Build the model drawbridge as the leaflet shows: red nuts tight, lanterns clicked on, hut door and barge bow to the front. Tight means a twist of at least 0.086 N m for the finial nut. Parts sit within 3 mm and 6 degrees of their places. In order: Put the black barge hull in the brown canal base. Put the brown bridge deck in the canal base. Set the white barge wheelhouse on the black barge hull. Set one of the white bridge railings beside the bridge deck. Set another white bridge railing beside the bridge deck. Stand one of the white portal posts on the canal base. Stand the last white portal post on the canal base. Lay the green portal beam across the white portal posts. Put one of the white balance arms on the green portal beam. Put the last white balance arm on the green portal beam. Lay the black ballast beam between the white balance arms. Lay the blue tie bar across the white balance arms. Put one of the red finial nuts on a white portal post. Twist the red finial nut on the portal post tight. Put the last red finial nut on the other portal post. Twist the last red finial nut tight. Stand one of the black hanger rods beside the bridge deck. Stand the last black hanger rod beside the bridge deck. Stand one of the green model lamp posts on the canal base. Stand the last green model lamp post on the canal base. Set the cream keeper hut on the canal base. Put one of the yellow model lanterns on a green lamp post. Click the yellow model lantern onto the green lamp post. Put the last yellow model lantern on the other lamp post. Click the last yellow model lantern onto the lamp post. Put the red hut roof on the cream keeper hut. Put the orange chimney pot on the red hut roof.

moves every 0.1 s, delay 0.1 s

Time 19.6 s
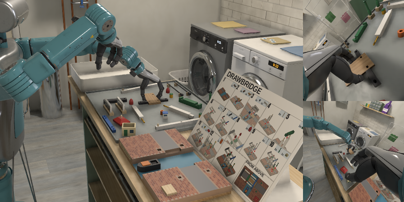C524 R463598550470593523559499580038t515520624i521574626m504573625e411592491 L504666643500600500405500470053t515488624i521420625m504420625e420615678

L500492500t501481498i500513499m500507499
L500488500t501481497m500508498
L500488500i499513498
L500490500
hold
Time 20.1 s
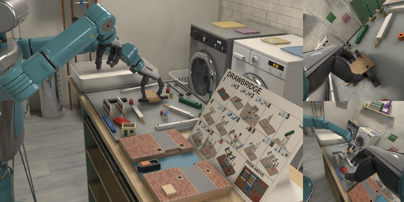C524 R463598550470593523559499580038t515520624i521574626m504573625e411592491 L504662643500600500405500469051t515487624i521421626m504421625e420613678

hold
hold
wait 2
L498490499
L494480496
L483479489e496483507
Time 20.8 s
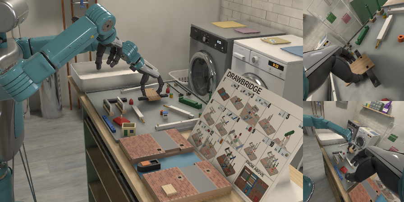C524 R463598550470593523559499580038t515520624i521574626m504573625e411592491 L503659643500600500405500470051t515487624i521422625m504421625e420612678

L472483481
L465487476
L463489475
L462489474
L463490475e497487500
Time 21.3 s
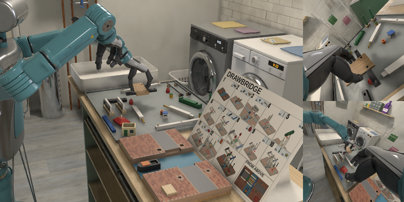C524 R463598550470593523559499580038t515520624i521574626m504573625e411592491 L489651633501600500405501470051t515487624i521422625m504421625e417604682

L470492479m500506499
L478494485
L488497492
hold
hold
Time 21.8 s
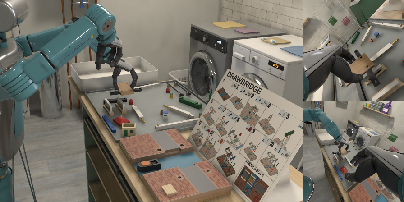C524 R463598550470593523559499580038t515520624i521574626m504573625e411592491 L474647624501600500405501469051t515487624i521422625m504421625e417600682

hold
B501497501
B502489502
B504478505
B507466507
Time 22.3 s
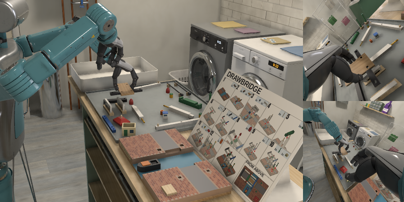C524 R464598549470593522559500581038t515520624i521574626m504573625e412592490 L475647622500600500405500469051t515487624i521422625m504421625e417600680

B509456509
B511449511
B512443513
B513440514
B513439514
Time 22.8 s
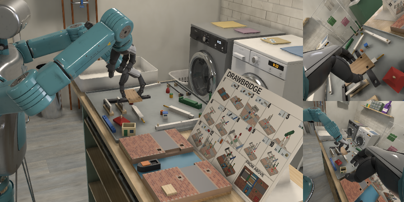C524 R476598528469593521555500583038t515520624i521574626m504573625e426592469 L484647601500600500406500465051t515487624i521422625m504421625e423600659

B513440513
B512443512
B510449511
B509457510
L499499501 B507466508
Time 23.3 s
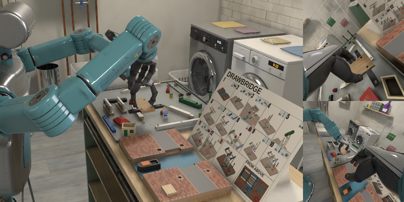C524 R492599504468593520551499586038t515520624i521574626m504573625e444592443 L496647578500600500408500461051t515487624i521422625m504421625e432600633

B505476505
B503488503
B501494501
B500490502
B501479505
